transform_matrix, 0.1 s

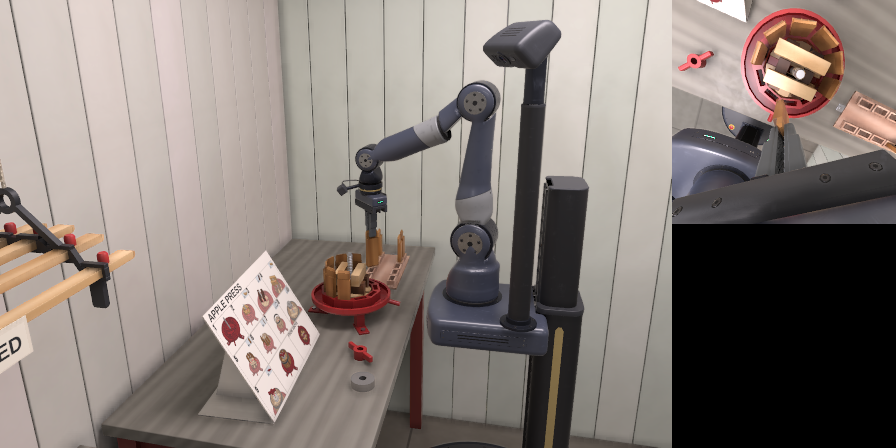R 358 -54 275, 1 -2 -100, 66 -76 2, 5. Base. Camera 19 1513 817, 26 -92 -31, -96 -26 -3
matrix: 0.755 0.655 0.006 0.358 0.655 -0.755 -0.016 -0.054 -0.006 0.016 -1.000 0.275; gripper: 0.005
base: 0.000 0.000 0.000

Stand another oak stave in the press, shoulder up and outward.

matrix: 0.799 0.601 0.007 0.372 0.601 -0.799 -0.003 -0.001 0.004 0.007 -1.000 0.284; gripper: 0.000
